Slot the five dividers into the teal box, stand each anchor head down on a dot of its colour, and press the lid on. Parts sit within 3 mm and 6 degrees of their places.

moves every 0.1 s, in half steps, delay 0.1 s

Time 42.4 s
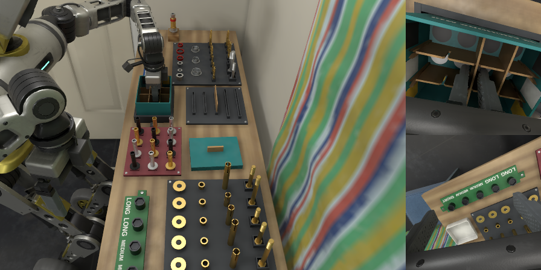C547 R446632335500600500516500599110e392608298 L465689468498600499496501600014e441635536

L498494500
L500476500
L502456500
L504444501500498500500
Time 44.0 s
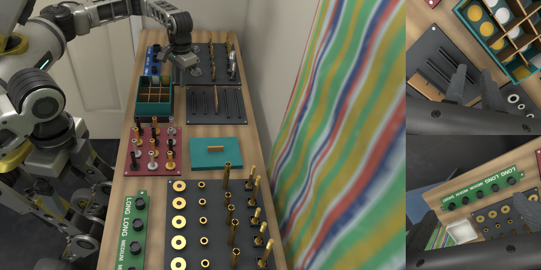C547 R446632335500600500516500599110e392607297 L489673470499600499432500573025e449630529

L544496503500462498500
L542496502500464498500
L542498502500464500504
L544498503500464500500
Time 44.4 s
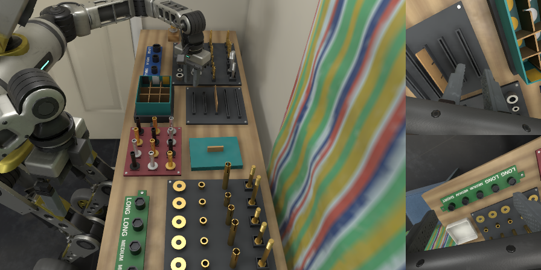C547 R446632335500600500516500599110e392608297 L499673471499600499414500551029e453629525

L544498503500464498500
L544496503502464498500
L544496503502464498504
L544498505500464498500
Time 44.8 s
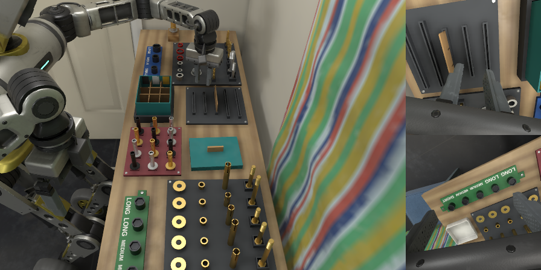C547 R446632335500600500516500599110e392608297 L509672471500600500403500525033e457629519

L542500504500464498500
L540504502500466500500
L536510501500470500500
L524522502500482498500
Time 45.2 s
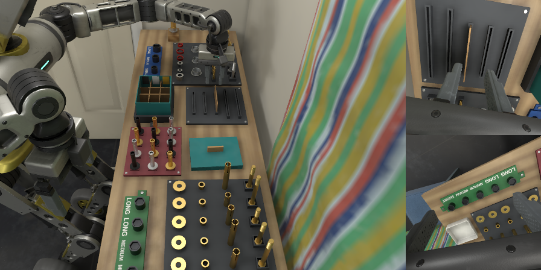C547 R446632335500600500516500599110e392608297 L518673472500600500400500499033e460629514

L510530501500492498500
L502522500
hold
hold
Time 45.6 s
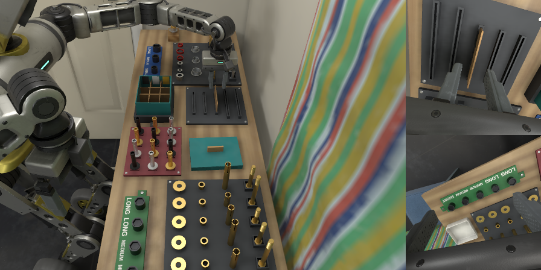C547 R446632335500600500516500599110e392608297 L519677472501600500400501496033e460631513

hold
L498520500500502500497
L498538500500502502496
L498542500
L500536500
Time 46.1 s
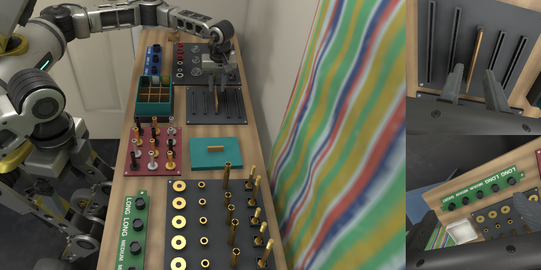C547 R446632335500600500516500599110e392608297 L519682472500600500400500496029e460633513

L500534500
L500530500
L500518500
hold
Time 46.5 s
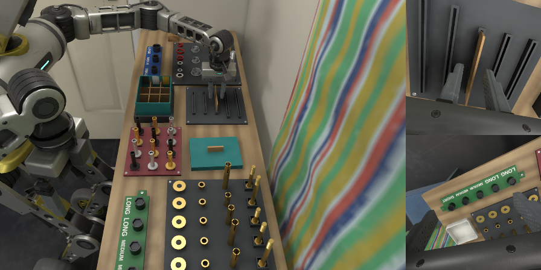C547 R446632335500600500516500599110e392608297 L519689472500600500400500497029e460636513

hold
L500500500500500500470
hold
hold
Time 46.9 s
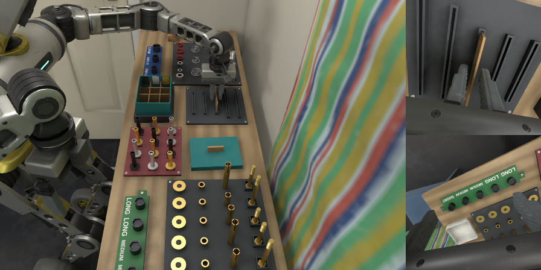C547 R446632335500600500516500599110e392608297 L519689472500600500400500497002e460636513

hold
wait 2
L498476500
L496452499500502500500
L482438495500514500500
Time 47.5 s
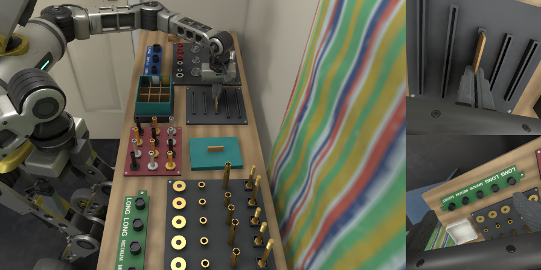C547 R446632335500600500516500599110e392608297 L519686472500600500400500497001e460634514

L467442493500528500500
L459456492500534500500
L457472490500536500500
L455484487500538502500
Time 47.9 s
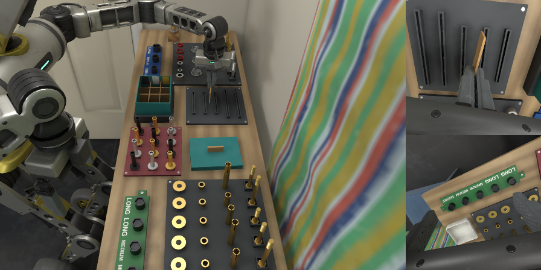C547 R446632335500600500516500599110e392608297 L511675470500600500402500518001e458630518

L455488489500538502500
L455488489500538500500
L455486489500538500500
L455486489500538502500
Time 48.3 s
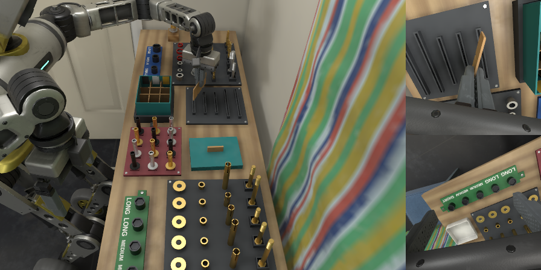C547 R446632335500600500516500599110e392608297 L501672468501600500411500546001e455630522

L457488490500536502500
L455488489500536500500
L455486489500538500500
L455486489500538502500
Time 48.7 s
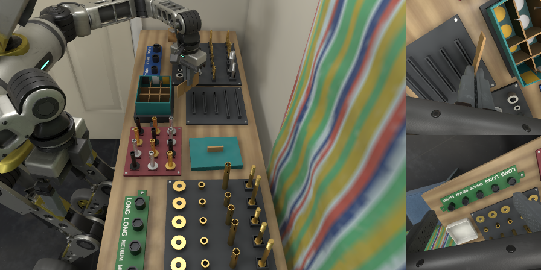C547 R446632335500600500516500599110e392608297 L491669465501600500428500569001e453629525

L455488489500538502500
L455488489500536500500
L455488489500536500500e495488507
L455488489500538502500
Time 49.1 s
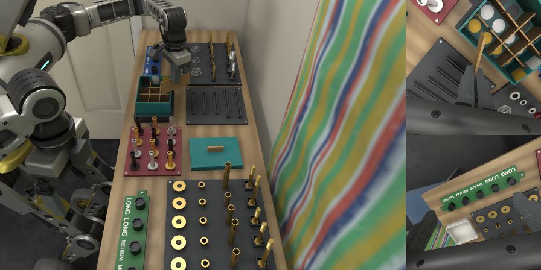C547 R446632335500600500516500599110e392608297 L481666463501600500450500587001e451627527

L455486489500538502500
L457486490500536500500
L457488490500536500500
L457498492500536502500
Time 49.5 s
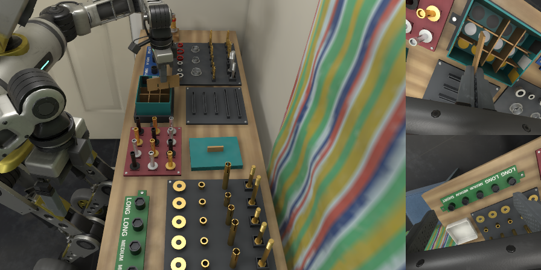C547 R446632335500600500516500599110e392608297 L471663461501600500477500597001e451626527

L463510492500530502500
L477524494500518500500
L490530499500508500500
L498522500
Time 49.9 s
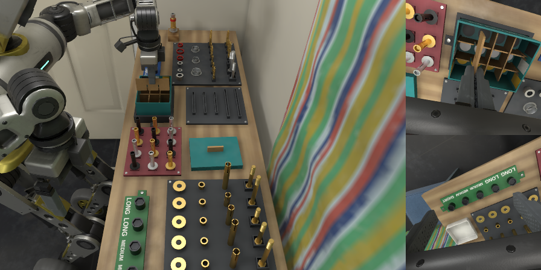C547 R446632335500600500516500599110e392608297 L465667459500600500496500600001e450628528

hold
hold
hold
L504502499
L505504497498498500500
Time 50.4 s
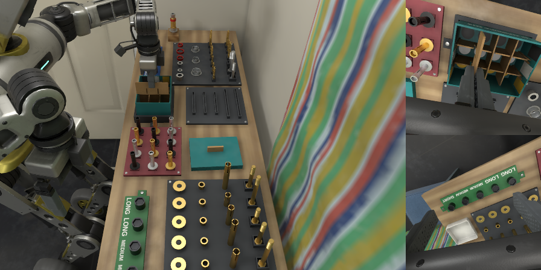C547 R446632335500600500516500599110e392608297 L465668459500600500497500600001e450629528

L502510498
L500518500
L500528500
L500536500
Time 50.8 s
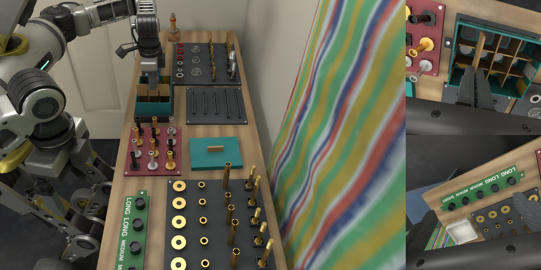C547 R446632335500600500516500599110e392608297 L465672459500600499496501600001e450631528

L500540500
L500540500
L500534500
L500528500
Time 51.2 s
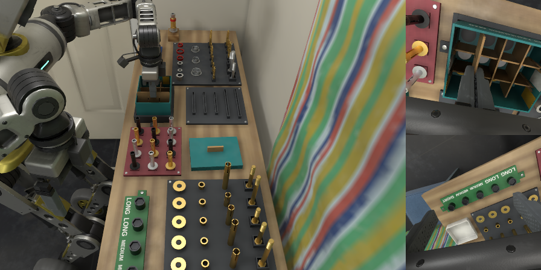C547 R446632335500600500516500599110e392608297 L465680459500600499496501600001e449634529

L500526500
L500524502
L500530500
L502522500
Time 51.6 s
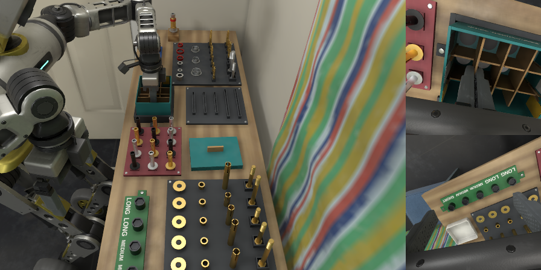C547 R446632335500600500516500599110e392608297 L465686459500600500496500600001e448636529

L500514500
L500508500
L500506500
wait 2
L500504500500500500513
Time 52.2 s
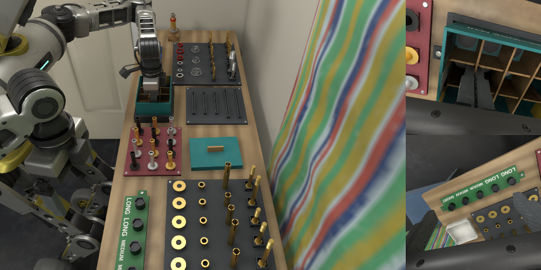C547 R445632335500600500516500599110e392608297 L465688459500600499496501600001e448637529

hold
hold
hold
L500488500
